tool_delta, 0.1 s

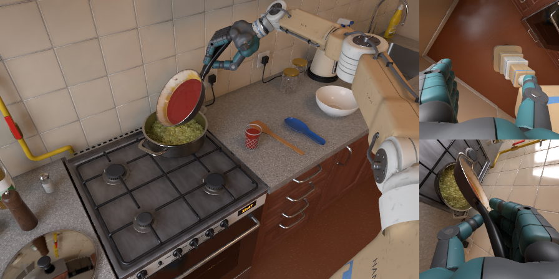R 16 505 1010, -79 60 12, -57 -80 19, 11, tips 0 -26 179, 43 11 183, 14 11 183, -14 11 183, -43 11 183. L -24 419 -195, 0 100 0, 18 0 98, 156, tips 0 97 180, 43 -93 183, 14 -93 183, -14 -93 183, -43 -93 183. Camera 913, 0 67 74, 100 0 0

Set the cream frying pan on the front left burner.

R518480512486509506489t500526490i500489495m500489495r500489495l500489495 L500499500
